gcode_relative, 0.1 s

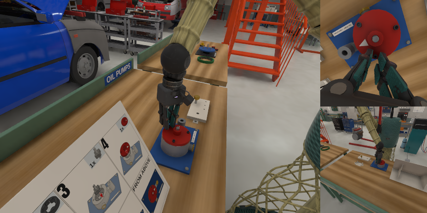R 647 -72 93, 0 0 -100, 80 59 0, 16. Base. Camera 633 422 477, 8 -83 -55, -99 -14 8

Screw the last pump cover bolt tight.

G91 G1 X1.0 Y1.8 Z0.7 A-0.1 B0.0 C11.8 S16.2
